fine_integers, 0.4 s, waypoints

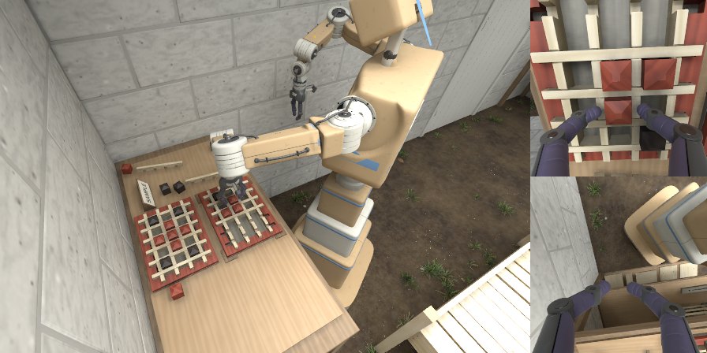R 360 -136 980, 0 0 -100, -76 65 0, 20, tips 0 -19 146, 0 18 147. L 365 362 856, 2 -1 -100, 48 88 0, 46, tips 0 32 146, 0 -30 146. Base. Camera -111 870 1718, 37 -58 -73, -84 -55 1
35985,-13620,98036,13148,-28507,34,2044,0,-1885,14611,0,1819,14651,36522,36162,85589,7744,30230,-72,4559,0,3211,14615,0,-3008,14564,0,0,0

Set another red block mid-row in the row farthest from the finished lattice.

35984,-13630,98042,13148,-28509,39,2093,0,-1877,14613,0,1865,14622,36143,38153,88773,9138,30116,-5,4609,0,3136,14631,0,-3101,14733,1,1,-2
